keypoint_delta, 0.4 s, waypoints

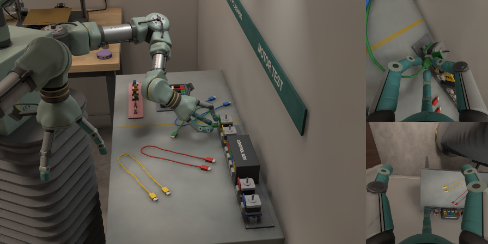R -271 617 818, 0 100 0, 36 0 93, 142, tips 0 -82 147, 71 41 147, -71 41 147. L 89 862 1311, 79 61 7, 60 -80 6, 26, tips 0 21 147, 19 -10 147, -19 -11 147. Base. Camera 914, -1 55 84, 100 1 0

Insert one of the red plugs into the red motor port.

R500500500500500500500500500 L464457494502496500496503500t500500500i500500500m500500500 B500500500
